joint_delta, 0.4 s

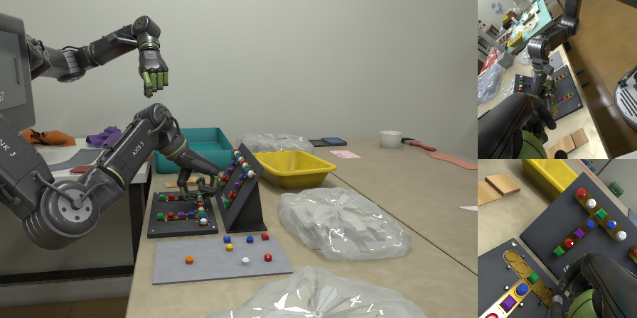R joints 36 5 -54 100 9 -89 43, 466 50 781, -1 0 -100, 97 25 -1, 2, tips 18 33 106, 18 58 108, 7 43 69, -10 41 62, -21 40 56. L joints 32 82 -12 111 121 -89 -51, 342 338 997, 0 0 -100, -17 99 0, 17, tips 17 -25 106, 17 -70 108, 6 -44 74, -10 -40 66, -21 -39 59. Torso joints 360. Base. Camera 420 -847 1098, 15 96 -23, 99 -15 0

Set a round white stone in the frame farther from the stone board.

R494502498495497511501498t500501500i500497499m500500500r500500501l500500500 L500500500499500500499501i500500500m500500500r500500500l500499499 B500500500
